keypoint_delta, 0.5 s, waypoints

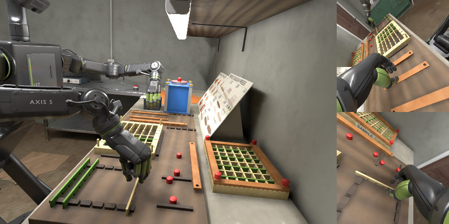R -65 330 478, 0 100 0, 99 0 -16, 8, tips 15 30 125, 15 63 126, 7 43 74, -10 40 66, -21 39 60. L -81 295 1102, 1 100 -1, 7 1 100, 17, tips 15 -31 124, 21 -63 126, 5 -63 126, -13 -63 121, -27 -66 109. Base. Camera 1232, 2 28 96, 100 -7 0

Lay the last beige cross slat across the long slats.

R501500499499501499499501498t500500500i499500500m500500500r500500499l500500500 L500500500499500496500500505t500500500i500500500m500499500r500501500l500501500
